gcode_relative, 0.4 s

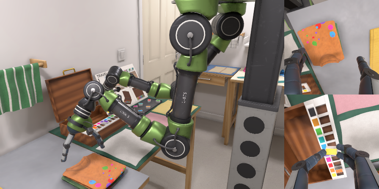R 618 25 128, 0 -1 -100, -98 18 0, 24, tips 0 -22 145, 12 20 147, -12 19 146. L 417 400 157, 0 0 -100, 34 94 0, 126, tips 0 75 145, 12 -74 147, -12 -74 147. Base. Camera -167 873 640, 52 -78 -34, -84 -54 -2

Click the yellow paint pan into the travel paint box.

T1 G91 G1 X0.3 Y90.4 Z-8.6 A0.1 B-0.2 C11.1 S9.3
